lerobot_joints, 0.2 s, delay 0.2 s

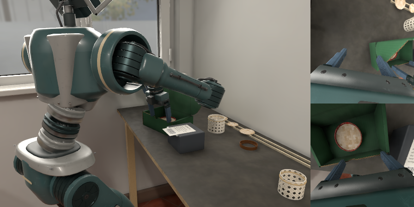R joints 62 26 -77 113 57 -100 92, 396 -62 84, 16 -3 -99, -20 -98 0, 105. L joints 56 34 -48 94 66 -87 15, 540 134 145, 24 -33 -91, -52 -84 16, 90. Torso joints 342. Base. Camera -416 -701 454, 74 61 -29, 63 -78 -2
{"right_j1.pos": 62.4, "right_j2.pos": 26.2, "right_j3.pos": -77.3, "right_j4.pos": 113.3, "right_j5.pos": 57.5, "right_j6.pos": -99.7, "right_j7.pos": 92.2, "right_grip.pos": 95, "left_j1.pos": 55.8, "left_j2.pos": 33.9, "left_j3.pos": -48.3, "left_j4.pos": 94.3, "left_j5.pos": 65.5, "left_j6.pos": -87.0, "left_j7.pos": 15.3, "left_grip.pos": 81, "t1.pos": 341.6, "forward.pos": 0.0, "left.pos": 0.0, "turn_left.pos": 0.0}

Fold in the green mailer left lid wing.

{"right_j1.pos": 61.5, "right_j2.pos": 26.5, "right_j3.pos": -77.8, "right_j4.pos": 112.6, "right_j5.pos": 57.1, "right_j6.pos": -98.2, "right_j7.pos": 91.5, "right_grip.pos": 96, "left_j1.pos": 51.9, "left_j2.pos": 32.3, "left_j3.pos": -47.7, "left_j4.pos": 101.7, "left_j5.pos": 62.1, "left_j6.pos": -89.3, "left_j7.pos": 37.5, "left_grip.pos": 82, "t1.pos": 340.8, "forward.pos": 0.0, "left.pos": 0.1, "turn_left.pos": 0.0}
